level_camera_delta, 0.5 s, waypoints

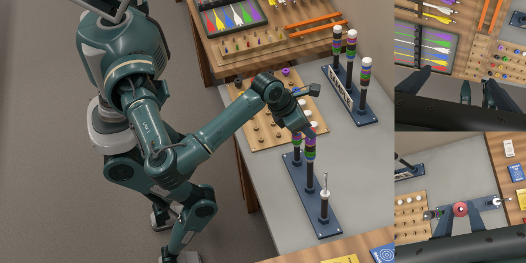R 136 994 917, 47 87 11, 21 1 -98, 28. L 27 873 1670, 0 100 0, 21 0 -98, 110. Base. Camera 2049, -11 72 69, 99 16 0

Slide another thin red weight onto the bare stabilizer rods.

R500511500500500500489 L500500500
